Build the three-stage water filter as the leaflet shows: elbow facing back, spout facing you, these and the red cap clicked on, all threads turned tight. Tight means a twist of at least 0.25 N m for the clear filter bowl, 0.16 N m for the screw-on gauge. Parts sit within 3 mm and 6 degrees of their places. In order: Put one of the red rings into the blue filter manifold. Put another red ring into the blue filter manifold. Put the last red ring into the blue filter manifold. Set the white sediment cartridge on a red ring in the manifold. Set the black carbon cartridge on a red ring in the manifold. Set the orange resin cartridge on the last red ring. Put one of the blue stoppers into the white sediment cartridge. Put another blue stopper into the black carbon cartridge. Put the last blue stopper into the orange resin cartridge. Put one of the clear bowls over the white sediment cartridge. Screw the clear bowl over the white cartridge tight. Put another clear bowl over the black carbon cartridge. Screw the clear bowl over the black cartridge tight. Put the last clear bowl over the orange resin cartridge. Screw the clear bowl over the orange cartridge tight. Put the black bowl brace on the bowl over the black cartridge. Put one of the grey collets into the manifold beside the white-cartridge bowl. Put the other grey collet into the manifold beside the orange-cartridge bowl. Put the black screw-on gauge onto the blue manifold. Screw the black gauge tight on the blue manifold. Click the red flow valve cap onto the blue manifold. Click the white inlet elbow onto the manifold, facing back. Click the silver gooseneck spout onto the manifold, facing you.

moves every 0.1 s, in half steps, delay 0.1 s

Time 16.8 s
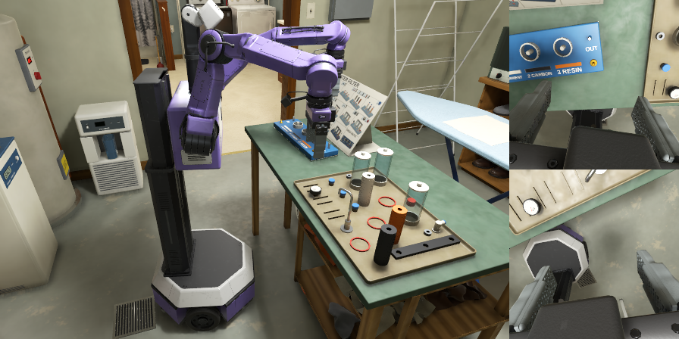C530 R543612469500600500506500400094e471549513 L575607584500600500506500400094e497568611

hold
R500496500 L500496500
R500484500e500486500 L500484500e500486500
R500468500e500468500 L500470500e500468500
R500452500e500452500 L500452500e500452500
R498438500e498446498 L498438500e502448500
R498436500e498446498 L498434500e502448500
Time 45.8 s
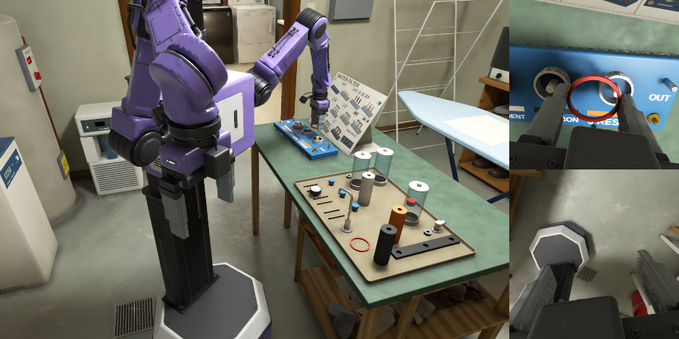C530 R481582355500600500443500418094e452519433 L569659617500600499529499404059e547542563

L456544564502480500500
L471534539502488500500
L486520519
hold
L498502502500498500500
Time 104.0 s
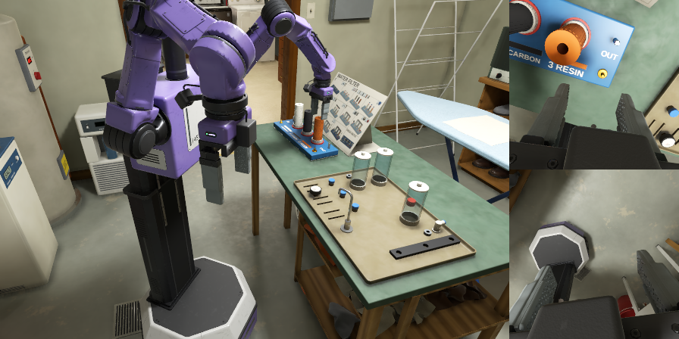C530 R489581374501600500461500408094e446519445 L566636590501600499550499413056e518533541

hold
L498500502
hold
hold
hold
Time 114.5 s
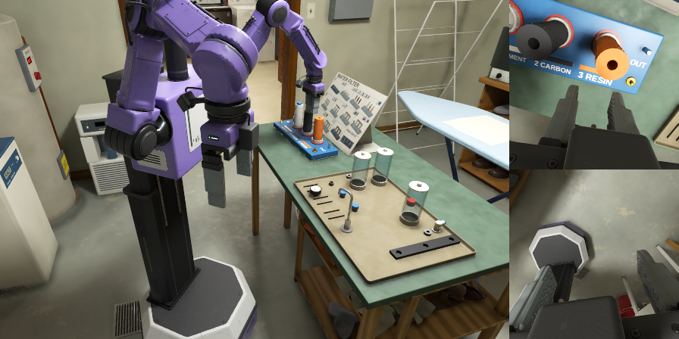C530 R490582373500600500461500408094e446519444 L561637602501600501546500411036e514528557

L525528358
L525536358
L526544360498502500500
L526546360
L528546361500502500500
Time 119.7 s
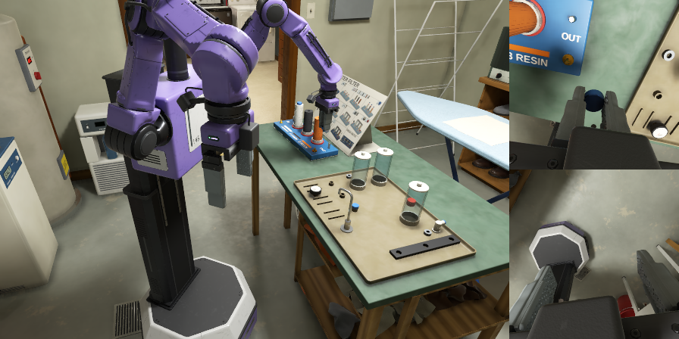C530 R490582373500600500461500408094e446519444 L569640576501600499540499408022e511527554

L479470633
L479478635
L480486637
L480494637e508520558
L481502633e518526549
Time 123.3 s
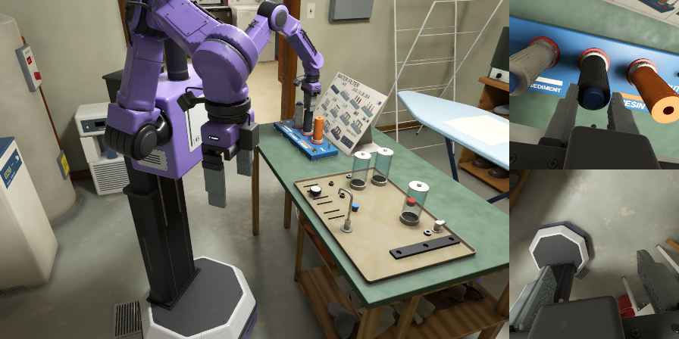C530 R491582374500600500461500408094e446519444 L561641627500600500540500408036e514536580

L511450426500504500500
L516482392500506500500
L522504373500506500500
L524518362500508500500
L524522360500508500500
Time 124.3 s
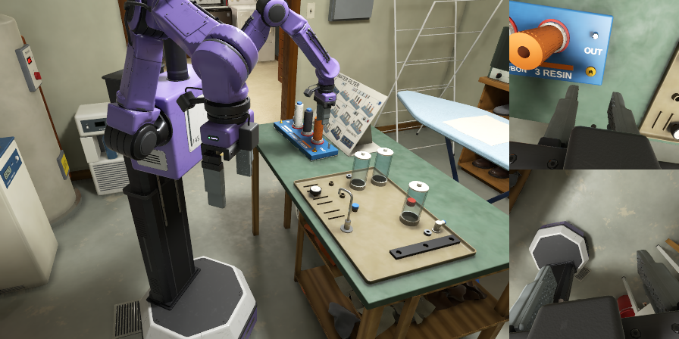C530 R490582373500600500461500408094e446519444 L570640580501600501532501405036e513528554

L522540363498508500500
L522540363498508500500e520526428
L524540362500508500500
L524540362500508500500
L524542362
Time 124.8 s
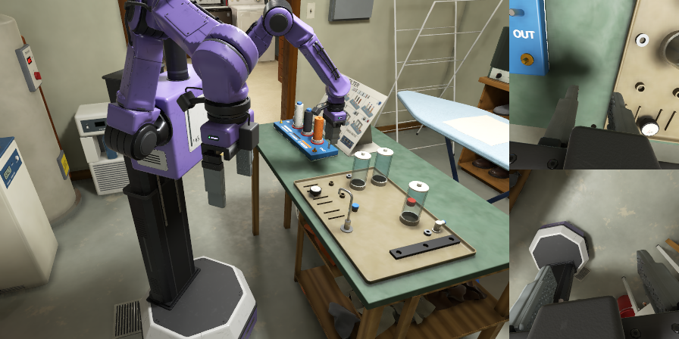C530 R490582373500600500461500408094e446519444 L574649551500600501527501404036e517533539

L524540362498508498500
L524540362498508498500
L524540362498508498500
L524540362498508500500
L524542362498508500500
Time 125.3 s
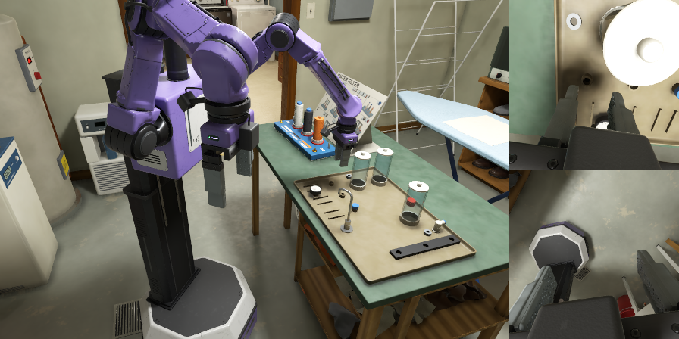C530 R490582373500600500461500408094e446519444 L579657522500600501522501402036e520541525

L524544362e516564448
L523544366500506498500e520566459
L522544373500506498500e522566471
L521536394498506498500
L516530419498506498500
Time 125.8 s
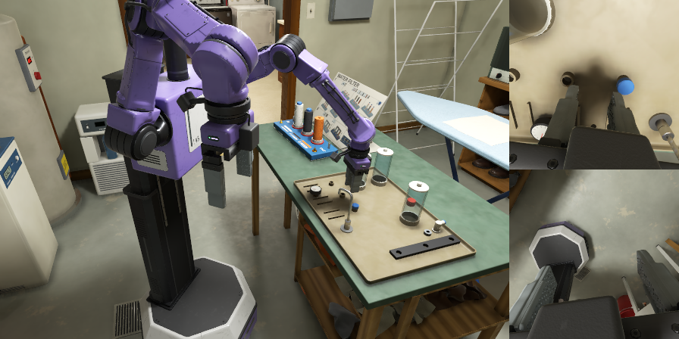C530 R490582373500600500461500408094e446519444 L584667492499600501517501401036e525557513

L512518450
hold
hold
hold
L500500500
hold
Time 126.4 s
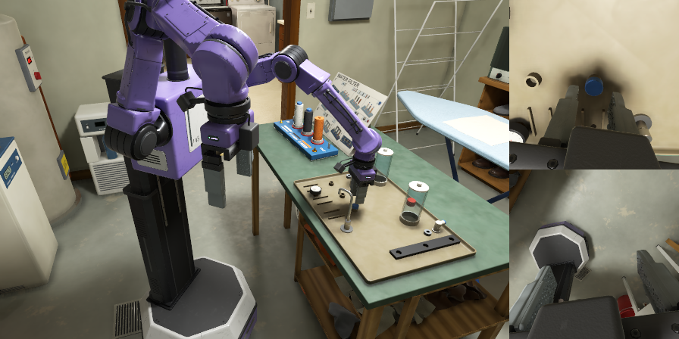C530 R490582373500600500461500408094e446519444 L586670486500600500515500401036e526562511

L500508500
L500528500
L500544502
L500546502
L502536500
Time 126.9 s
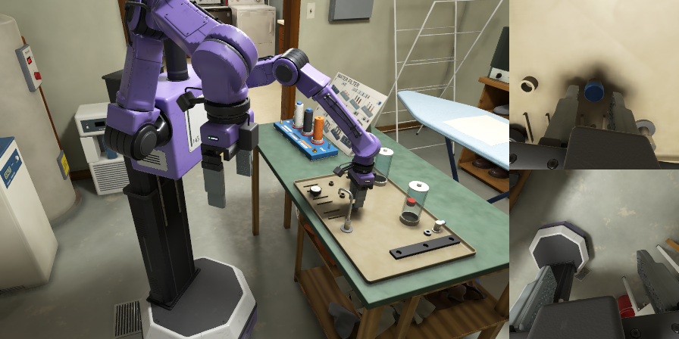C530 R490582373500600500461500408094e446519444 L586674486500600500515500401036e527564511

L502520500
hold
hold
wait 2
L500500500500500500464
hold
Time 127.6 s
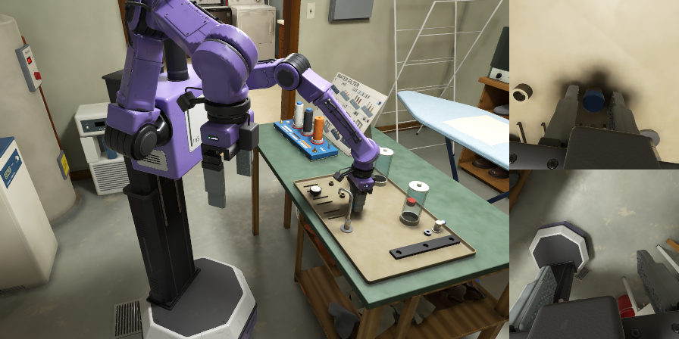C530 R490582373500600500461500408094e446519444 L586678486500600500515500401036e528567511

hold
hold
L498484500
L498446502
L497414515
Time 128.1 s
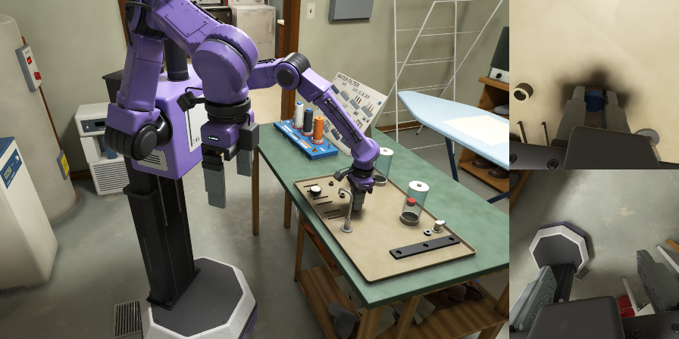C530 R490582373500600500461500408094e446519444 L586677486500600500515500401022e528567511

L493402546
L488412580
L485432612
L482450630
L481460641
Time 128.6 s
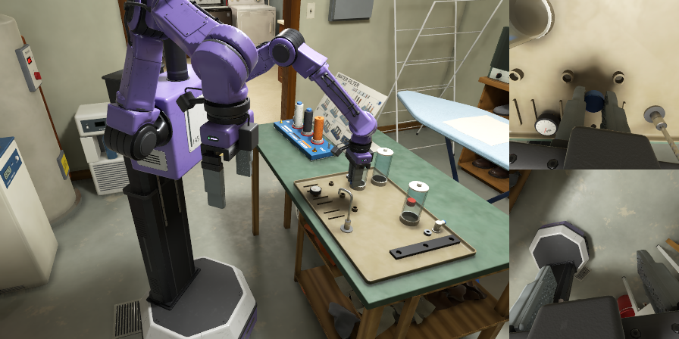C530 R490582373500600500461500408094e446519444 L584658502501600500515499401022e523548520

L479462643
L479462645
L479462643
L479462643
L479462645
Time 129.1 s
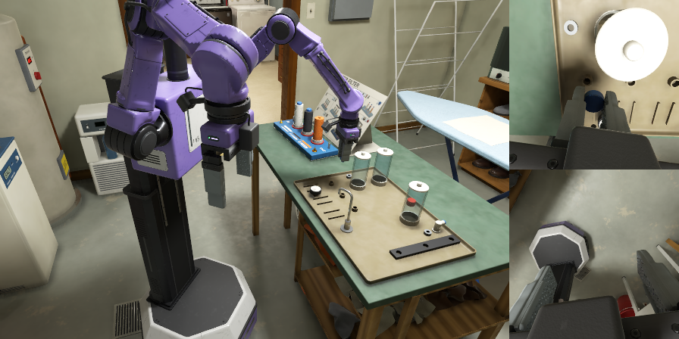C530 R490582373500600500461500408094e446519444 L580651529501600499515499401022e521538533

L479462645
L479462645
L479462643
L479462643
L479464643
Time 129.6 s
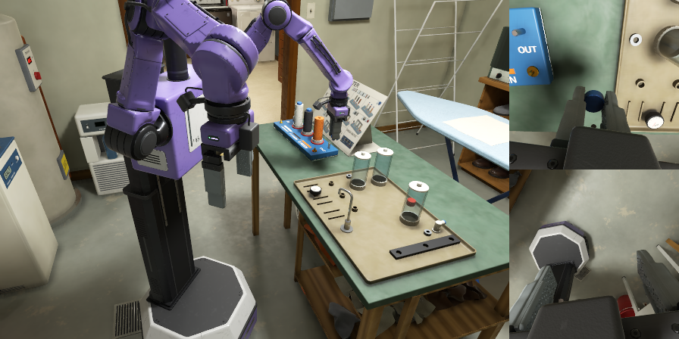C530 R490582373500600500461500408094e446519444 L576643558501600499515499401022e516530550

L481464645
L481464645
L481468643
L480480639
L482496626
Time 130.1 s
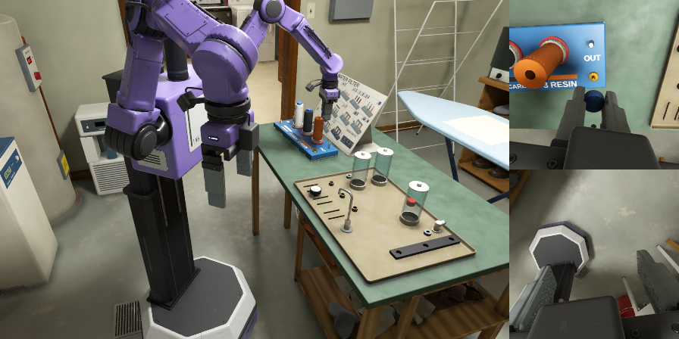C530 R490582373500600500461500408094e446519444 L573636588500600499515499401022e511528566

L484512601
L490518571
L496514540
L497508517
hold
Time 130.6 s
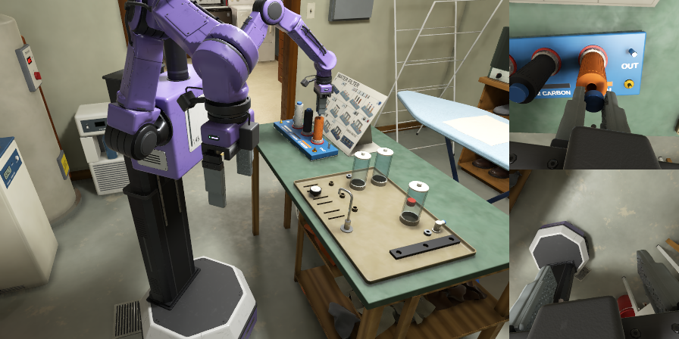C530 R491582374500600500461500408094e446519444 L570638605500600500515500401022e511531576

hold
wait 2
L500504500
L502508502
L502512502
L502514502
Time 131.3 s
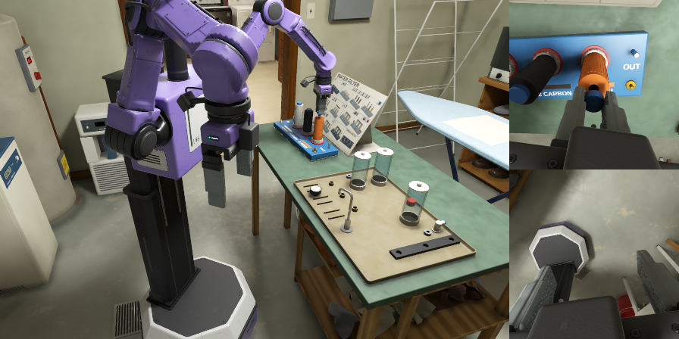C530 R490582373500600500461500408094e446519444 L570639605500600500515500401022e511532576

L500514500
L500514500
L498514500
L500514500
L500514500
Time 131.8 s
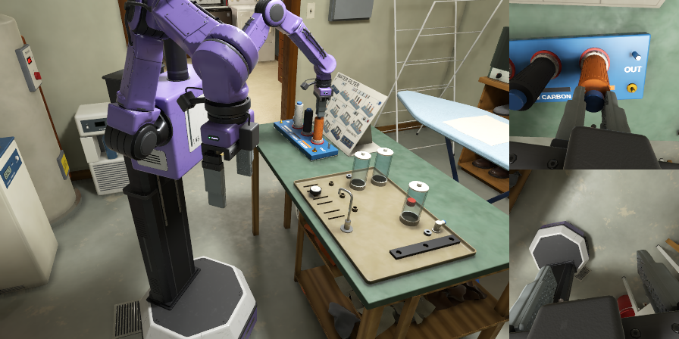C530 R490582373500600500461500408094e446519444 L570641605500600500515500401022e512533577

L500512500
hold
hold
hold
L500500500500500500540
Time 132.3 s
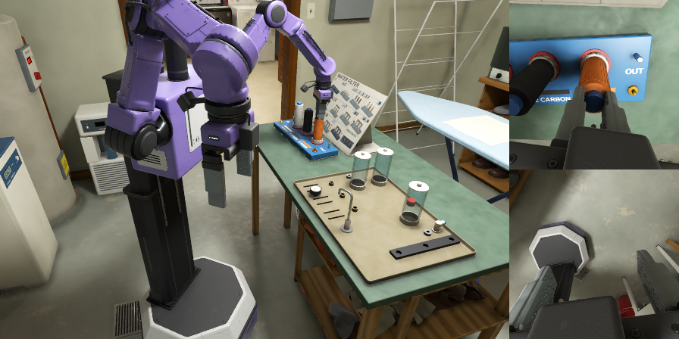C530 R490582373500600500461500408094e446519444 L570643605500600500515500401022e513534577

L500500500500500500540
L500500500500500500535
hold
hold
L502476489500496500500
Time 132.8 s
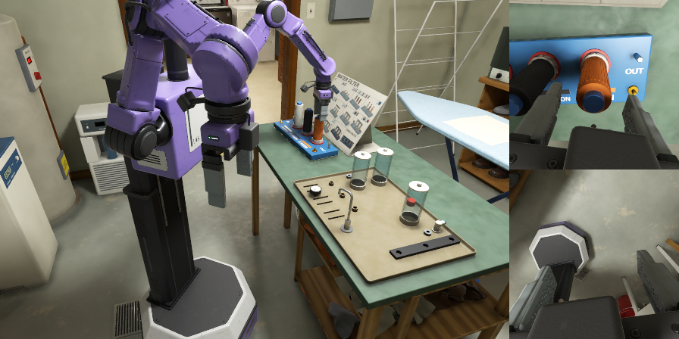C530 R490582373500600500461500408094e446519444 L570644605500600500515500401072e513534577

L507444476500490500500
L518432447500478498500
L527442417500464498500
L535468393500454500500
L540490377500448502500
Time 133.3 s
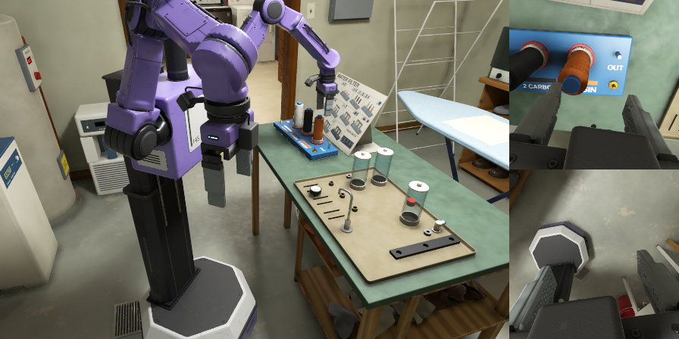C530 R490582374500600500461500408094e446519444 L573634596501600500529500404072e511529570

L543504373500446502500
L544510368500444500500
L542510369498444500500
L542510369498444498500
L542510369498444498500
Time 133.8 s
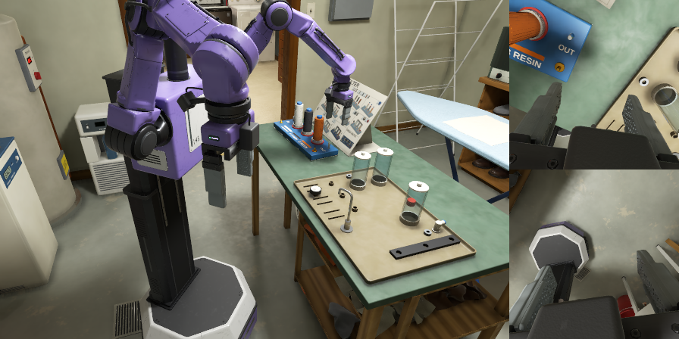C530 R490582373500600500461500408094e446519444 L583634567500600501567500426072e517531547

L542510369498444500500
L544510368498446500500
L544510368500446500500
L543510373500446498500
L540510377500448498500
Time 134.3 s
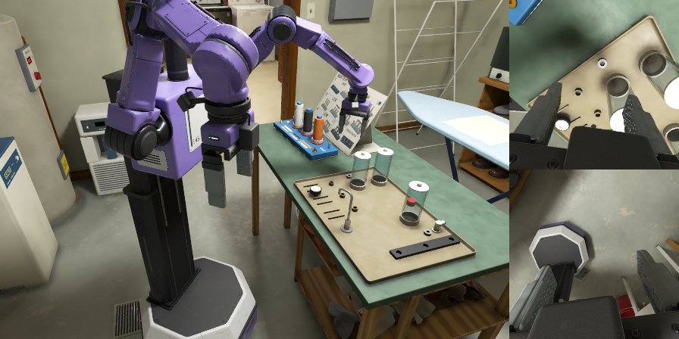C530 R490582373500600500461500408094e446519444 L591636542500600501589501454072e520537533

L533508395498456498500
L526506417498466498500
L516504450498478500500
L509502474
hold
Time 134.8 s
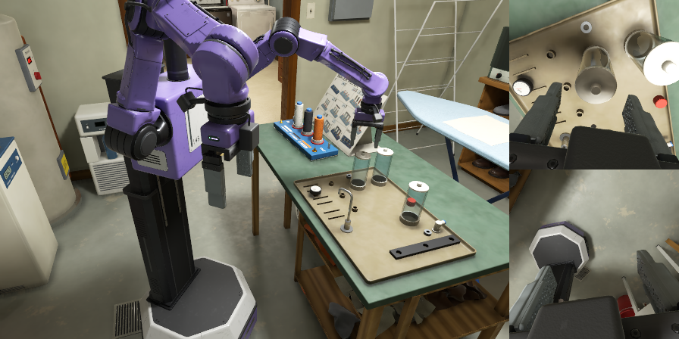C530 R490582373500600500461500408094e446519444 L597638524500600500598500479072e522544523

L502500498500498498500
hold
hold
hold
L500526502
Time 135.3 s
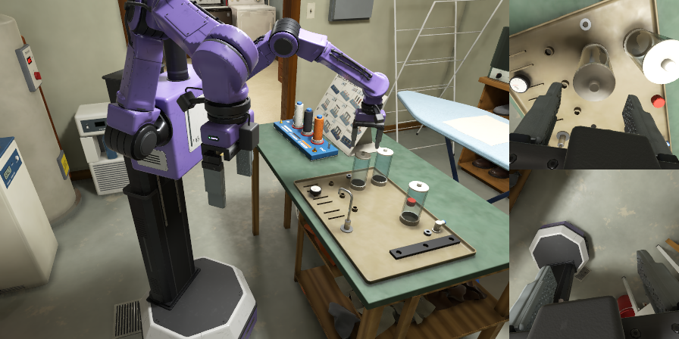C530 R490582373500600500461500408094e446519444 L597638523500600500598500481072e522545523

L500556502
L498582502
L500590502
L500588502
L500582500
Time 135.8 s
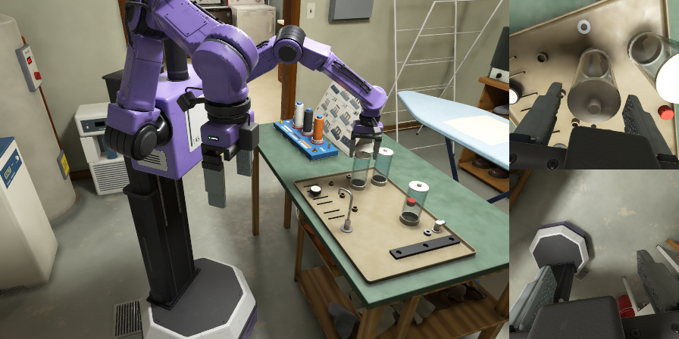C530 R490582373500600500461500408094e446519444 L598651523500600500598500481072e526550522

L498566500
L498548500
L500528500
hold
hold
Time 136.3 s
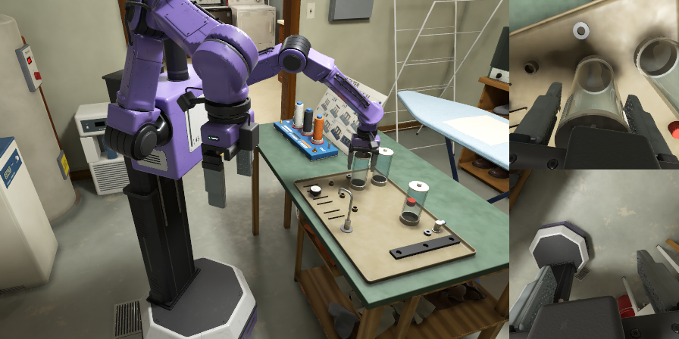C530 R490582373500600500461500408094e446519444 L597662524500600500598500481072e530557522

hold
hold
L500500500500500500460
L500500500500500500460
L498500500500500500460
L498500500500500500490
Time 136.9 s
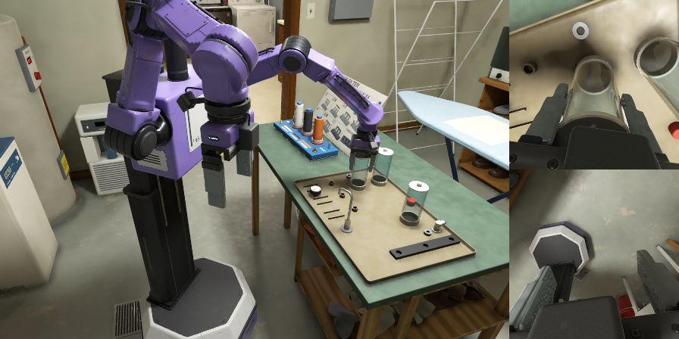C530 R490582373500600500461500408094e446519444 L598662524500600500598500481058e530557522

L500478500500500500490
L500442500500500500490
L500402500e469450498
L498376502e461440500
L490372520500492502500
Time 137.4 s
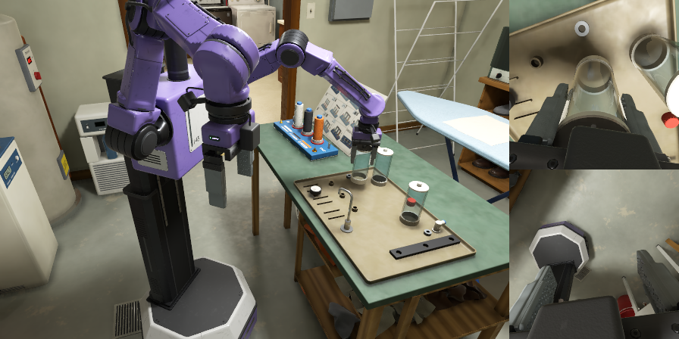C530 R491582373500600500461500408094e446519444 L597650524501600500598499481058e526550522

L482380549500480502500
L471400578500466502500
L464418602500456500500
L458430613500450500500
L457434617500448500500
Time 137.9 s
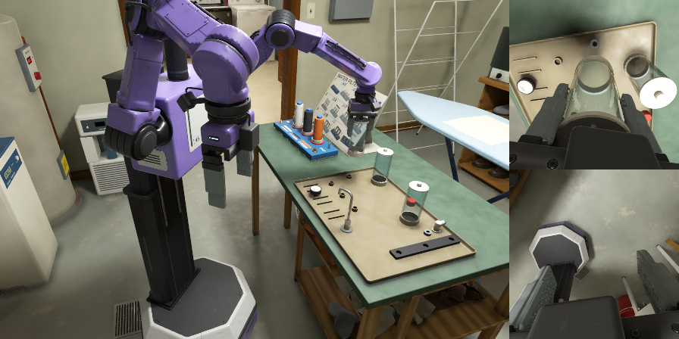C530 R491582373500600500461500408094e446519444 L593631536501600500600499500058e519539525

L456436620500448502500
L456436620500448502500
L456438620500448502500
L456438620500448502500
L454438622500448502500
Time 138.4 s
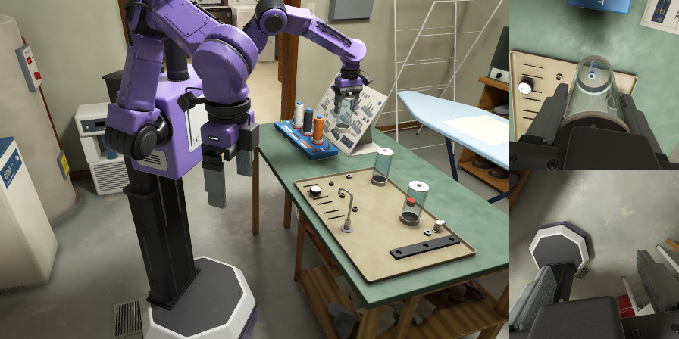C530 R490582373500600500461500408094e446519444 L584617561500600500593500536058e512530533

L456436622502446500500e481482528
L454440622502446500500
L454446622502446500500
L453460624500446502500
L451476629500444502500
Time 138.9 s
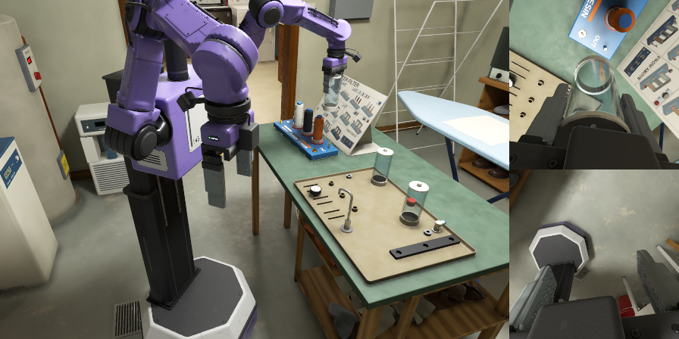C530 R490582373500600500461500408094e446519444 L574604588501600500570500571058e508526542

L452490633500442500500
L452498633502442500500
L452500633502442500500
L450500633502442502500
L450502633502442500500
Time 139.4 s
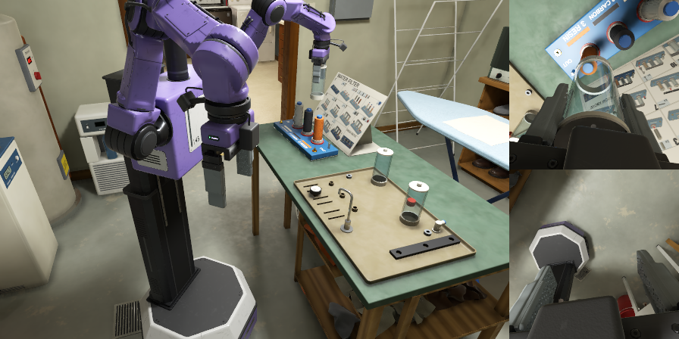C530 R490582373500600500461500408094e446519444 L564603616500600500535500594058e511527555

L450502633502442500500
L454506630502444500500
L454510624502446500500
L461516608502452502500
L469520584502462502500
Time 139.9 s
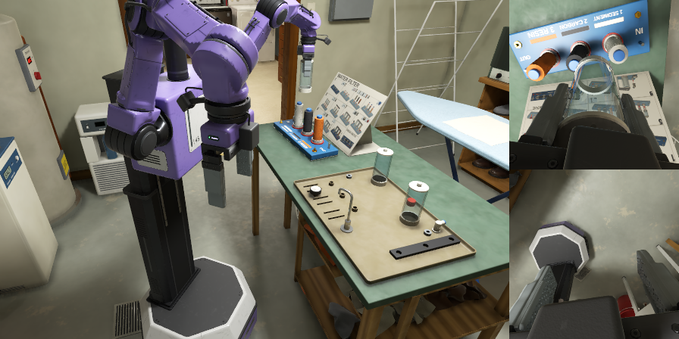C530 R490582374500600500461500408094e446519444 L555604640500600500499500600058e513530568

L479518556502476500500
L490512529502488500500
hold
hold
hold
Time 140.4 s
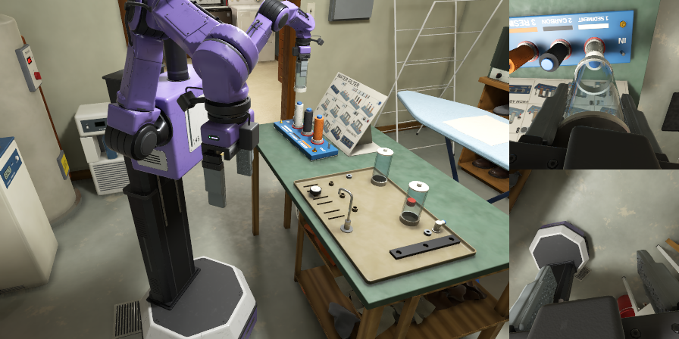C530 R490582374500600500461500408094e446519444 L552607649500600500485500599058e515534576

hold
L500508500
L500518500
L500546500
L500572498
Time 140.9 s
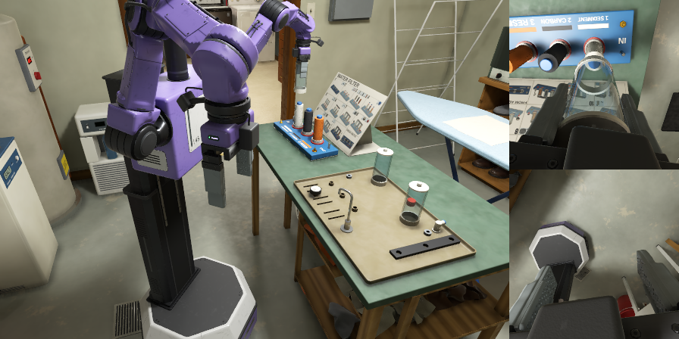C530 R490582373500600500461500408094e446519444 L552609649500600501485499599058e515535576

L500594498
L500604500e529532512
L500608500e530538516
L498608500e529540521
L498606498e525540523
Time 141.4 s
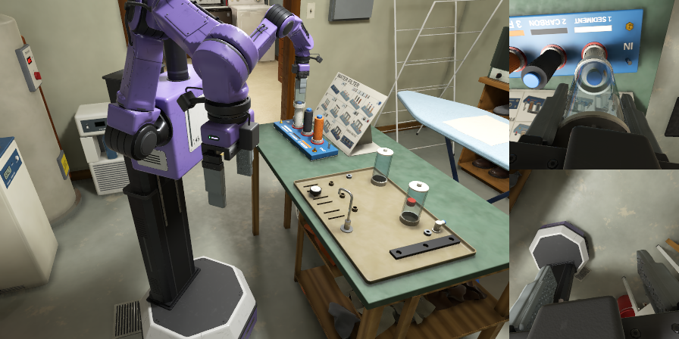C530 R490582374500600500461500408094e446519444 L552632649500600500485500599058e521542579

L498600498
L500582500
L500560500
L500534500
hold
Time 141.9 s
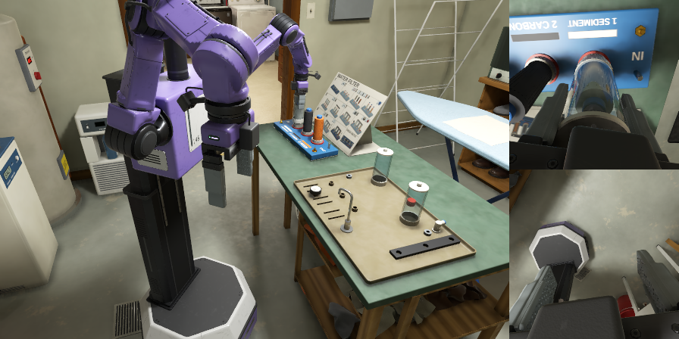C530 R491582374500600500461500408094e446519444 L552648649500600500485500599058e524548583

hold
hold
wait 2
L500504500498500500500
L500508498
L500510498
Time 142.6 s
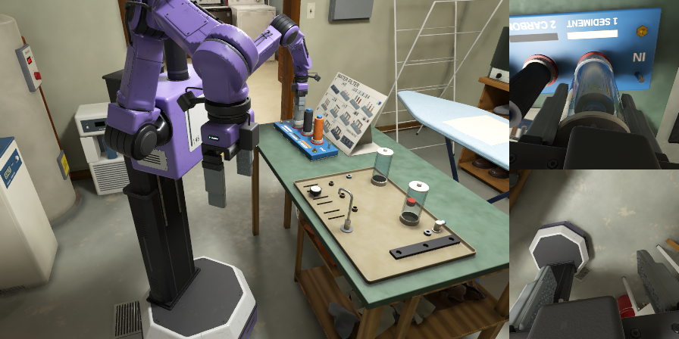C530 R490582373500600500461500408094e446519444 L552649649500600500485500599058e525549584

L500512500
L500510500
L500510500
hold
hold
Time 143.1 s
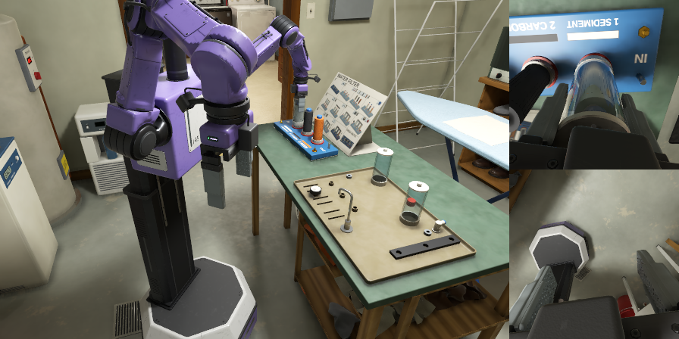C530 R490582373500600500461500408094e446519444 L552650649500600500485500599058e525550584

L500502502
hold
hold
hold
hold
hold
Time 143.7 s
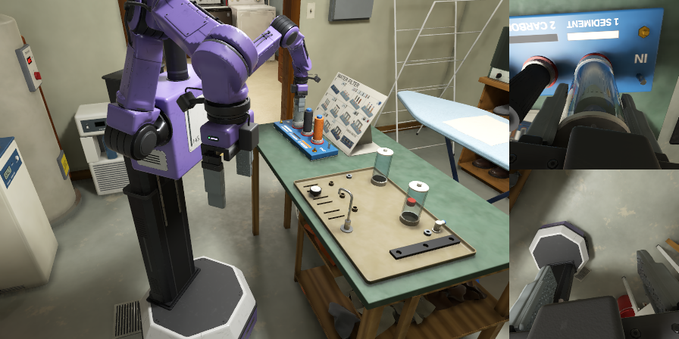C530 R490582373500600500461500408094e446519444 L552650649500600500485500599058e525550584

L500500500
L500498502
hold
L500504502
L498506500
L498510498
hold
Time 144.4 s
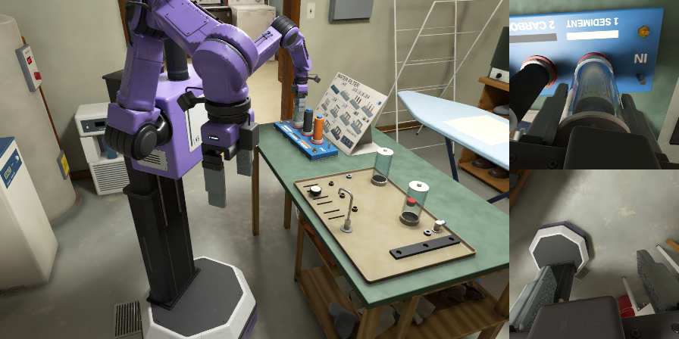C530 R490582373500600500461500408094e446519444 L552651649500600500485500599058e525550585

L500498500
hold
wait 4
L500498500500508500500
L500498500500546500500
L500500500500592500500
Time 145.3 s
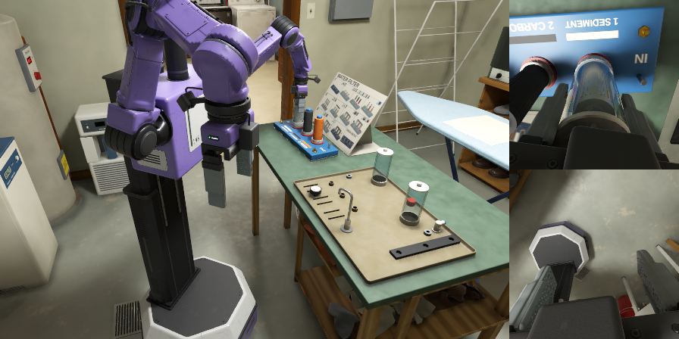C530 R490582373500600500461500408094e446519444 L552651649500600500488500599058e525550585

L500500500500628500500
L500500500500642500500
L500500500500646500500
L500500500500646500500
L500500500500646500500
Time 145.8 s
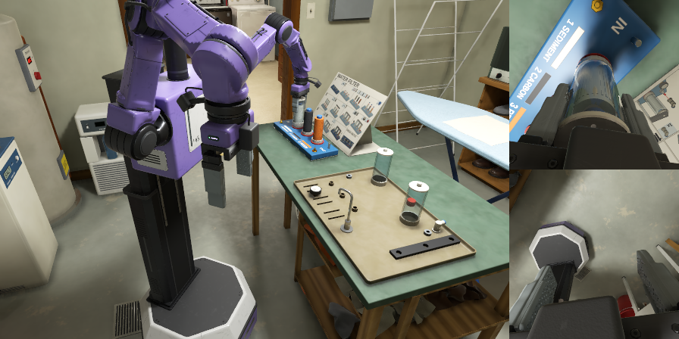C530 R490582373500600500461500408094e446519444 L552651649500600500578500562058e519547590

L500500500500646500500e469492527
L500500500500648500500e479496519
L500500500500648500500e490498510
L500500500500648500500e495500505
L500500500500648500500e502500500
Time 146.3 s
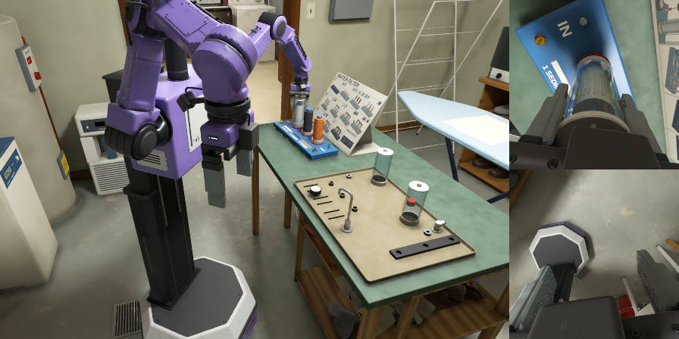C530 R490582373500600500461500408094e446519444 L552652649500600500596500472058e514546594

L500500500500648500500e504502497
L500500500500648500500e502500498
L500500500500648500500e500502500
L500500500500648500500e500500500
L500500500500648500500e502500500
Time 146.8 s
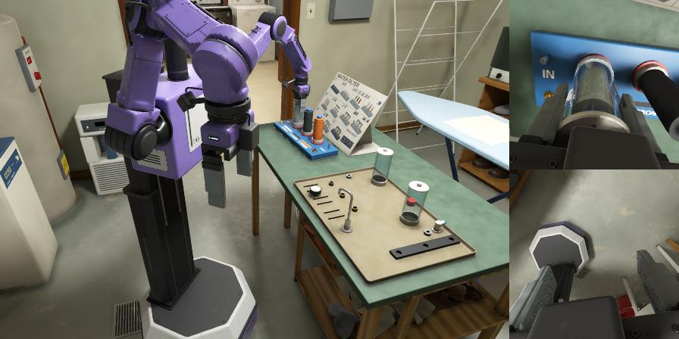C530 R490582373500600500461500408094e446519444 L552652649501600500511500401058e515546594

L500500500500648500500e502500500
L500500500500646500500e500500500
L500500500500646500500e498500500
L500500500500648500500e496500503
L500500500500648500500e498500500
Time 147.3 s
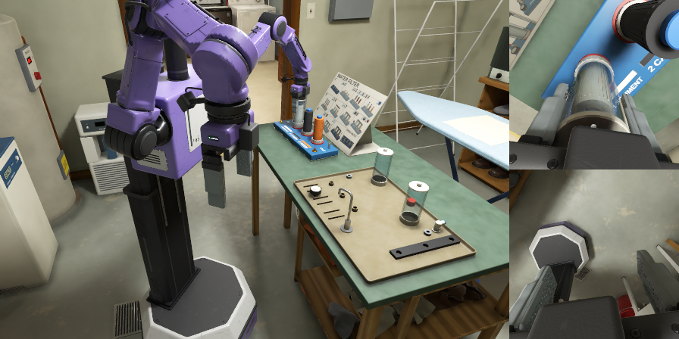C530 R490582373500600500461500408094e446519444 L552652649500600500419500442058e514546594

L500500500500648500500e498500500
L500500500500648500500
L500500500500648500500e475496519
L500500500500640500500
L500500500500600500500
